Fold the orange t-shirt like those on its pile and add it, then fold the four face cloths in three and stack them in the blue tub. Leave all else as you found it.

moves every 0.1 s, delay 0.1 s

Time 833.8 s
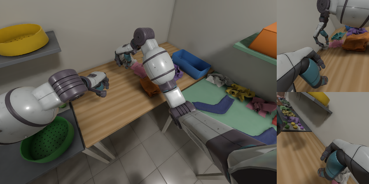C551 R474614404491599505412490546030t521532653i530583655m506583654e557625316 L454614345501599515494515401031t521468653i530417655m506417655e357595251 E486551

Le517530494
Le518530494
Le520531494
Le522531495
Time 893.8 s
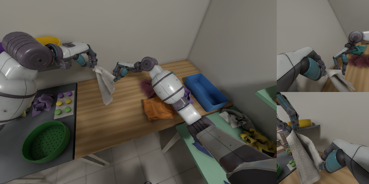C551 R464624384438573472442481579000t522550654i532566655m504559654e582634299 L439588367510595529468531410000t525443652i530424653m508434656e356604258 E493551

R527474497507510490500 L495506510498497501500
R524472497507510489500 L495507509498496501500
R520469497506510488500 L496508508497496501500
R517470496505510488500 L497508508497496501500
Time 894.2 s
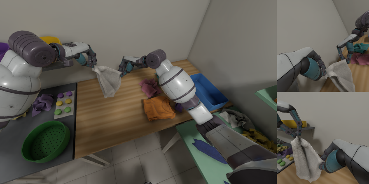C551 R475613384447584489452481586000t522550654i532566655m504559654e591630300 L437591371508596526472527408000t524443652i530425653m508434656e358604261 E493551

R515470497505509489500 L498507507498496501500
R512473497505508490500 L499507506498497501500
R508475498504507492500 L499506504498497501500
R505479497503505493500 L499505504498497501500
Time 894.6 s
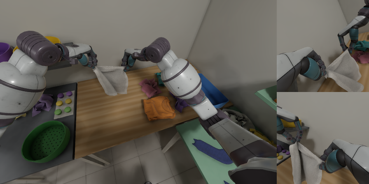C551 R481602383459591502461480590000t522550654i532566655m504559654e593624306 L436594373506597523476524406000t524443652i530425653m508434656e360605263 E493551

R503482497503504494500 L499505503
R502486498502504495500 L500504502499499500500
R501491499501502497500 L500502501499499500500
hold
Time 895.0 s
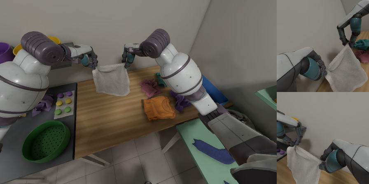C551 R482596382465593507464480591000t522550654i532566655m504559654e592621310 L436596374505598521478522405000t524443652i530425653m508434656e361605264 E493551

hold
R500500500500500500500
hold
hold
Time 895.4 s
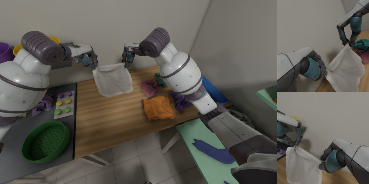C551 R482596382465594507464480591000t522550654i532566655m504559654e591620310 L436596374505598521478522405000t524443652i530425653m508434656e361605264 E493551

hold
L500501500
hold
hold
